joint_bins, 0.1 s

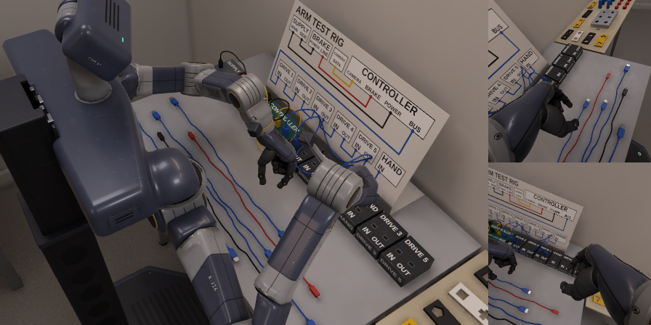R joints 89 81 -46 108 100 -93 25, 385 -339 313, 0 34 -94, 100 1 0, 15, tips 15 26 124, 15 68 125, 7 43 74, -10 41 66, -22 39 60. L joints 0 68 -63 98 59 -89 57, 361 -144 169, -35 -14 -93, -79 57 21, 15, tips 15 -26 124, 15 -68 126, 6 -43 74, -10 -40 66, -21 -39 60. Torso joints 537. Base. Camera -115 -774 1117, 35 57 -74, 85 -53 0

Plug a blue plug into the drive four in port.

128 128 128 128 128 128 128 39 128 128 128 128 128 128 128 128 128 128 128 128 128 128 128 132 121 120 136 115 135 146 39 128 128 128 128 128 128 128 128 128 128 128 128 128 128 128 128 128 128 128
